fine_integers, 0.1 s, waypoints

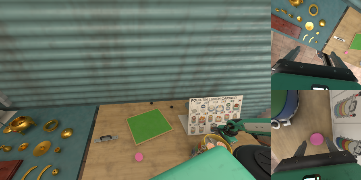R 230 -712 31, 0 0 -100, 96 -29 0, 68. L 548 402 502, 0 0 -100, 0 -100 0, 110. Base. Head -20 40. Camera 133 -30 790, 72 -26 -65, -34 -94 0
23030,-71169,3126,-25209,-18693,51,6797,54787,40203,50185,-31413,-11,20,11000,0,0,0,-3485,6995

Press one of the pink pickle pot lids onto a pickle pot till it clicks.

23344,-71230,2312,-25198,-18689,68,6797,54790,40229,50259,-31421,-11,6,11000,43,31,2,-3310,7064
